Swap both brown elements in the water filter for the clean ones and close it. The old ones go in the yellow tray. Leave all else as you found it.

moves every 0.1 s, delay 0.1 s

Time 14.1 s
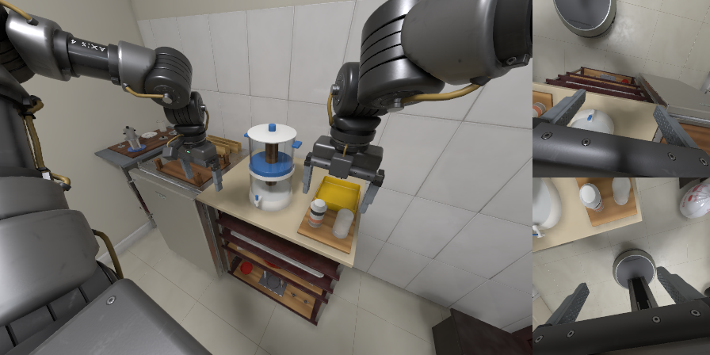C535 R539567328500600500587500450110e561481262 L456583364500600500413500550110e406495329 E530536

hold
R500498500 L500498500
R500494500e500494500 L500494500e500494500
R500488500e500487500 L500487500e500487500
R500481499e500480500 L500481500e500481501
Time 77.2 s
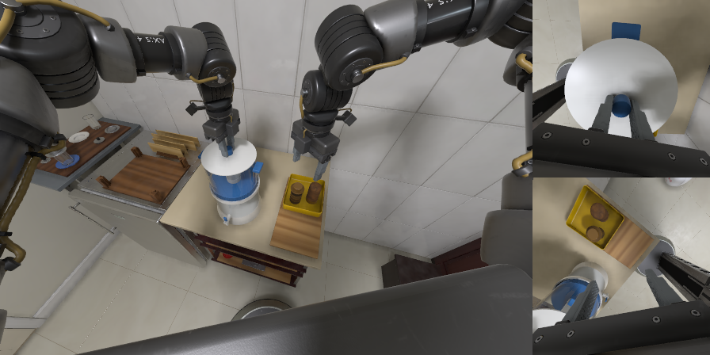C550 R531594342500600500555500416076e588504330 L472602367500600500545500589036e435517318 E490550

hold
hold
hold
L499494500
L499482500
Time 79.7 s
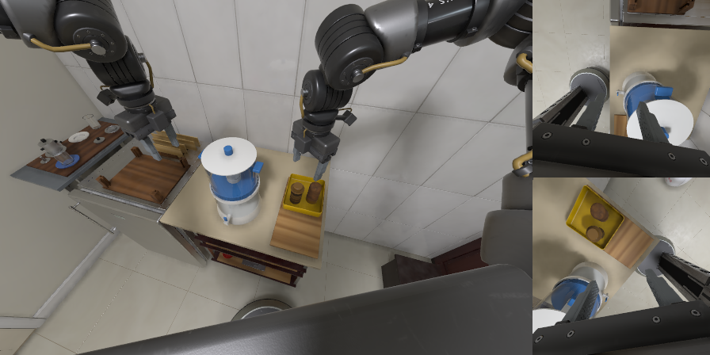C550 R531594342500600500555500416076e588503330 L435584349500600500545500589053e399500299 E490550

hold
hold
hold
hold
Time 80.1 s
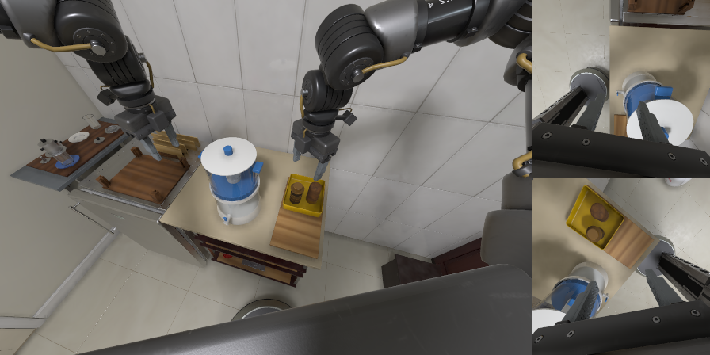C550 R531594342500600500555500416076e588503330 L435584349500600500545500589053e399500299 E490550

hold
hold
hold
hold
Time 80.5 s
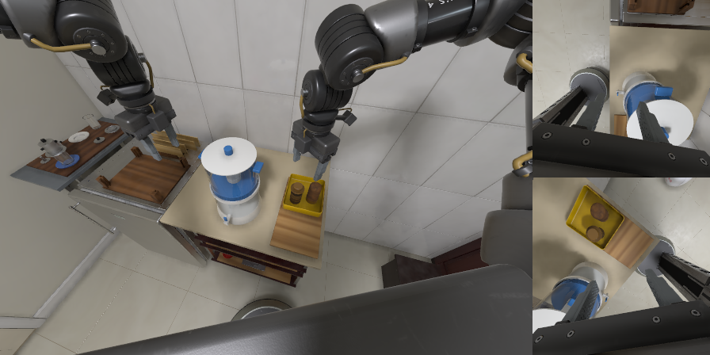C550 R531594342500600500555500416076e588503330 L435584349500600500545500589053e399500299 E490550

hold
hold
hold
hold
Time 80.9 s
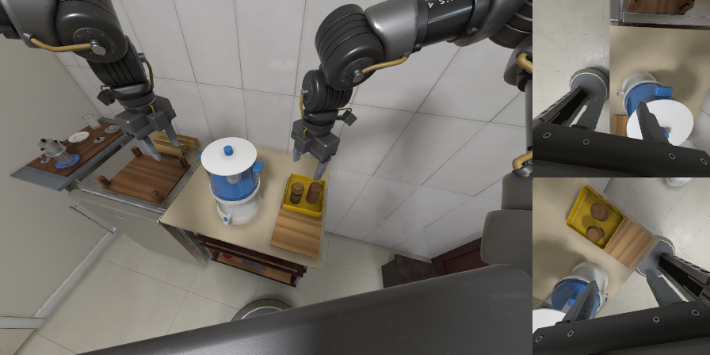C550 R531594342500600500555500416076e588503330 L435584349500600500545500589053e399500299 E490550

done
